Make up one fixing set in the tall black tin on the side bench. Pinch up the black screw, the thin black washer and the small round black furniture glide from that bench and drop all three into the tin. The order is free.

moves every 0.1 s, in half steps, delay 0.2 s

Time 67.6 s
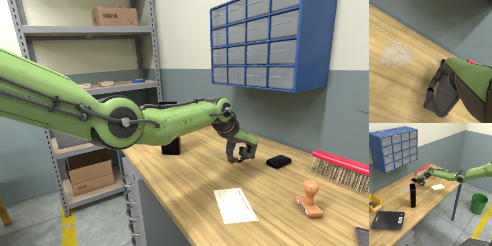C516 R541575409497600505590501543003t518533606i518558608m507545564r490542557e468522343

R443424551495476498500
R438424554496476500500
R435426553497476499500
R432426552499476498500
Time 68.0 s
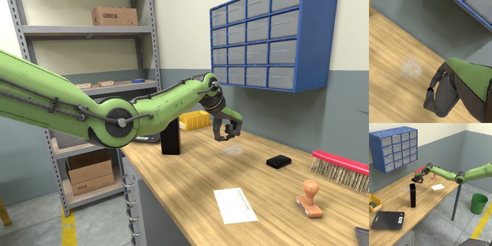C516 R531561417498600502584501555003t518533606i518558608m507545564r490542557e465523346

R431426550499476498500
R429426549498474501500
R426430548500474500500
R425432547500474500500
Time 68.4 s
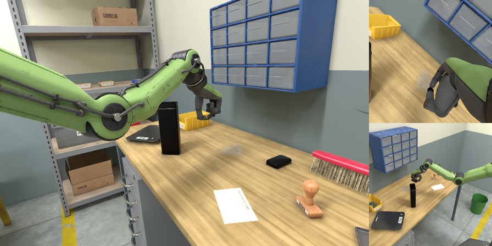C516 R515544429498600500571501571003t518533606i518558608m507545564r490542557e459520355

R420436547500472500500
R419442548502472499500
R417464544502472499500
R420484540500474500500
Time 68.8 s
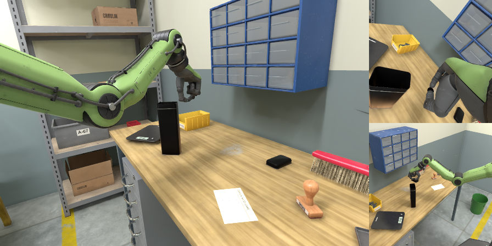C516 R501531438499600500558500582003t518533606i518558608m507545564r490542557e455517361

R435508531500480500500
R454522521500486500500
R477526512500492500500
R491520504
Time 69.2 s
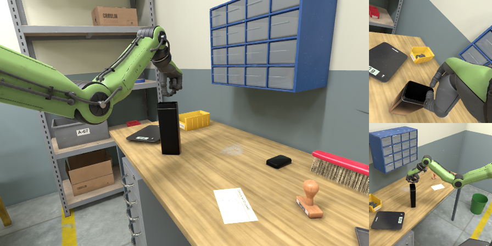C516 R486530445500600500542500591003t518533606i518558608m507545564r490542557e446517367

hold
R500504500
hold
R500500500
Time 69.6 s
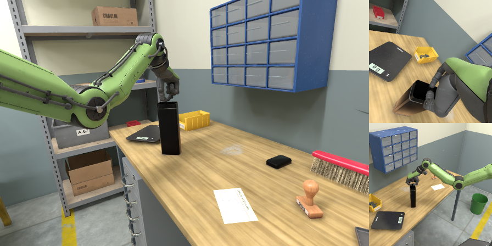C516 R485533446500600500541500591003t518533606i518558608m507545564r490542557e445518366

Rt500502499i501496498
Rt500501500i500499500
Rt500499500i500501500
Rt500498500i500503500
Rt500496501i499504500
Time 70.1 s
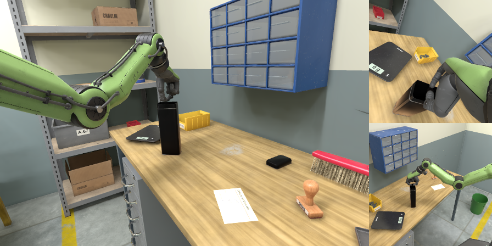C516 R485533446500600500541500591003t518533607i518558608m507545564r490542557e445518366

Rt500493501i499509500m500499504r500499503
Ri499507500m500500506r500499505
Rt500497499m500500506r500499506
Rm499500506r500499505
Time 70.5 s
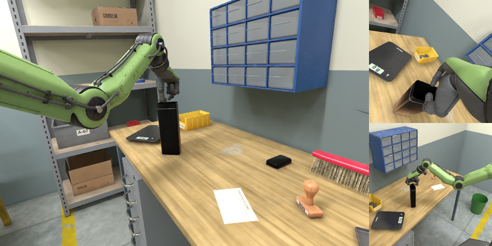C516 R485533446500600500541500591011t518528607i518565608m507544566r490541559e445518366

Rr500499504
Rm500499503
Rr500500501
Rm500500501
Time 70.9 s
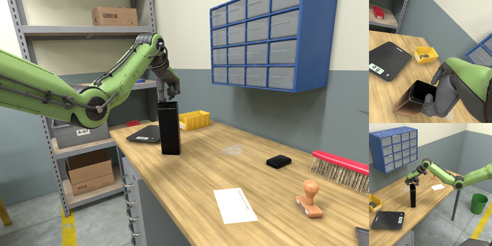C516 R485533446500600500541500591014t518526606i517568608m506544573r490540566e445518366

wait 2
R500490500
R500476500
R496460500498494496500
R491454500496486493500
R488462504496480488500
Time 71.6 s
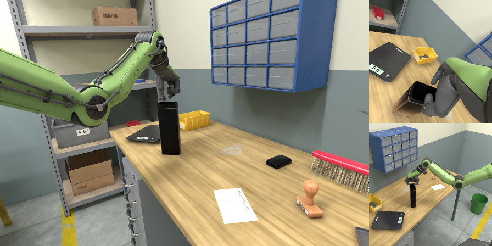C516 R485530446500600500541500591014t518526606i517568608m506543574r490540566e445516368

R488478504496478488500
R490490503496484491500
R494494501497490495500
hold
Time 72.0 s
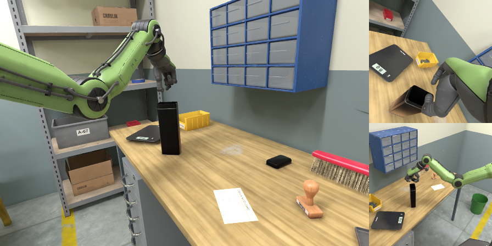C516 R483523446508600498529500596014t518526606i517568608m506543574r490540566e445513369

R498500501
R498502501500500500500
hold
R500500500
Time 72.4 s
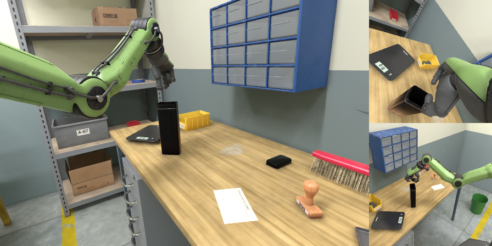C516 R482523446510599497525500597014t518526606i517568608m506543574r490540566e445513370

Rt500498504i499504505m500500504r500500501
Rt500488514i499515515m499502520r500498513
Rt499474517i502529516m498522542r498511539
Rt498467512i505532509m498555545r497547553
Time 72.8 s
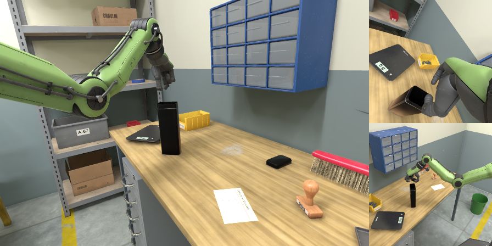C516 R482523446510599497525500597017t518525609i517570611m506543577r490540567e444513370

Rt499475504i503518502m499553529r496564540
Rt499488499i503507499m500539509r499549517
Rt499495499i501503500m500518500r501527500
Rr501511498
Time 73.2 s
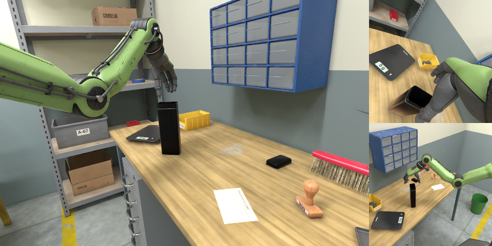C516 R482523446510599497525500597093t516491624i520603625m504594626r487590623e444513370

hold
hold
R500510500t500504501i500496501m500496500r500496500
R500522500t500513501i500488501m500488500r500488500
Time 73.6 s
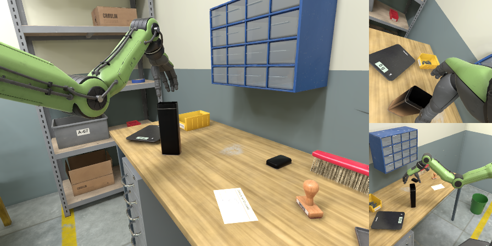C516 R482523446510599497525500597096t515488623i521605624m504606626r488606622e444513370

R500540500t500516501r500488500
R500552500t500512500i500492499m500489500r500488500
R500556500t500504500i500499499m500495500r500495500
R500548500t500502500i500497500m500495500r500495500
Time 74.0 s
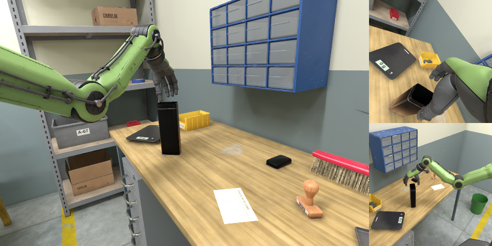C516 R482530446510599497525500597074t515503624i521592626m504594626r488593622e443517368

R499534498t500504500i500499500m500500499r500498500
R497520499t500509500i500496500m500499500
R498508501t500501500i501500500m500499500
Rt500497500i500499500m500498500
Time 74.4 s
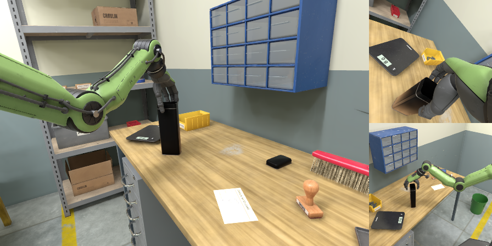C516 R482538446510599497525500597067t515508624i521590626m504591625r488589622e442521366

hold
Ri500499500
Rt500504500i500497500m500496500r500496500
R500500500i500496500m500495500r500495500
Rt500505500i500496500m500495500r500495500
Rt500504500i500496500m500495500r500495500
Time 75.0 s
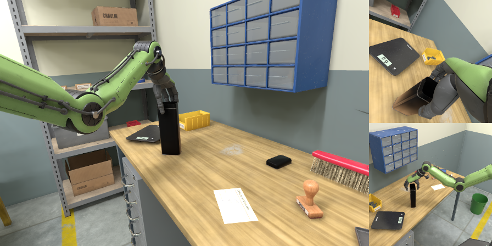C516 R482538446510599498525500597067t515506624i521588626m504588625r488588622e442521366

Rt500504500i500495500m500495500r500495500
Rt500504500i500495500m500495500r500495500
Rt500504500i500495500m500495500r500495500
Rt500504500i500495500m500495500r500495500
